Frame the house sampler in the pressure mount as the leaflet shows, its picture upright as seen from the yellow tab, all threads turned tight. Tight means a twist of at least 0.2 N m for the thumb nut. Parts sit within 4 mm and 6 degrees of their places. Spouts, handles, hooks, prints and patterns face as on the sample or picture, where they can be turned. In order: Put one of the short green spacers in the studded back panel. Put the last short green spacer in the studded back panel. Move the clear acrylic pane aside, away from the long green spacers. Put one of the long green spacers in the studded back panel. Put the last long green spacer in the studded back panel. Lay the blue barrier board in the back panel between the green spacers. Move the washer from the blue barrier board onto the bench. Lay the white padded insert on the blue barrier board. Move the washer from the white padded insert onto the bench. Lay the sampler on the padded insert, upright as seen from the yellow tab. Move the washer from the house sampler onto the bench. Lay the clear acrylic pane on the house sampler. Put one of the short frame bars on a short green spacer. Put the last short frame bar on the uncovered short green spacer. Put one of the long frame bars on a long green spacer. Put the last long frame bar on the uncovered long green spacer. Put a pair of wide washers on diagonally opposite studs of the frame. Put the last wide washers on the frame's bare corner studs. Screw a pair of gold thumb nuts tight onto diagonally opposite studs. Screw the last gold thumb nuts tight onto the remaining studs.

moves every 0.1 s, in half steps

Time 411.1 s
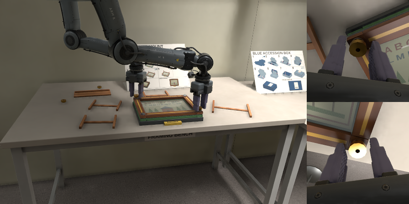C522 R555608503500600500572500570038e472537476 L480608539500600500596500472038e397541572

R500500500502392500500 L500500500500390500500
R502500500500392500500 L500500500500392500500
R500500500500390500500 L500500500500392500500
R500500500500390502500 L502500500502392500500
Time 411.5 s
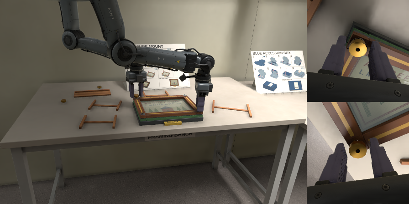C522 R555608503500600500495500600038e471538472 L480608539500600500584500554038e396541571

R500500500500392500500 L500500500502390500500
R500500502500392500500 L502500500500390500500
R498500500500392500500 L500500500500392500500
R502500500500392500500 L500500500500392500500e513500481
